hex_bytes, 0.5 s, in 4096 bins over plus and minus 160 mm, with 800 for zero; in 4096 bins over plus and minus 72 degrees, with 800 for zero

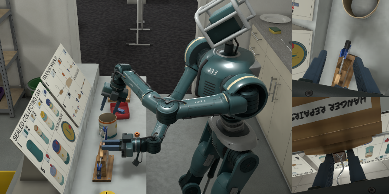R -168 972 1287, -100 1 0, 0 0 -100, 24. L -164 890 1446, -34 94 0, 94 34 0, 48. Base. Camera 1104, 0 49 87, 100 -1 0

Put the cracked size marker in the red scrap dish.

7777FD8048007F8814EC0800800800800800800917800800800
